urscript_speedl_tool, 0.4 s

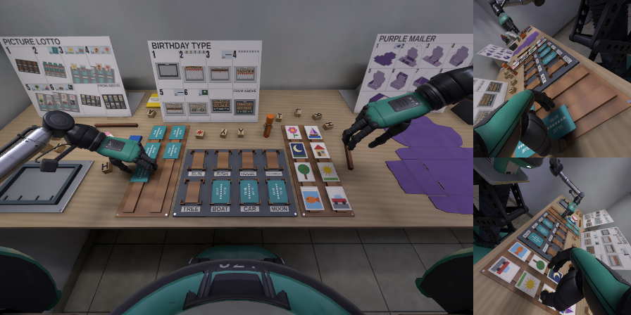R 334 324 270, 0 100 1, -100 0 0, 44, tips 15 17 124, 24 76 125, 6 77 125, -10 40 67, -21 39 59. L -325 462 269, 1 100 0, -100 1 -1, 65, tips 15 -7 124, 23 -87 126, 6 -87 125, -10 -40 66, -21 -39 59. Base. Head 0 48. Camera 493, 0 82 57, 100 0 0

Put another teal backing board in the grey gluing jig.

speedl(in_tool([0.000, 0.000, 0.000, 0.00, 0.00, 0.00]), a=5) # right
rq_move(137) # right
set_thumb([0.000, 0.000, 0.000]) # right
set_index([0.000, 0.000, 0.000]) # right
set_middle([0.000, 0.000, 0.000]) # right
set_ring([0.000, 0.000, 0.000]) # right
set_little([0.000, 0.000, 0.000]) # right
speedl(in_tool([0.000, 0.001, 0.017, 0.00, 0.00, 0.00]), a=5) # left
rq_move(81) # left
set_thumb([0.000, 0.000, 0.000]) # left
set_index([0.000, 0.000, 0.000]) # left
set_middle([0.000, 0.000, 0.000]) # left
set_ring([0.000, 0.000, 0.000]) # left
set_little([0.000, 0.000, 0.000]) # left
set_base([0.000, 0.000, 0.000])
set_head([0.00, 0.00])
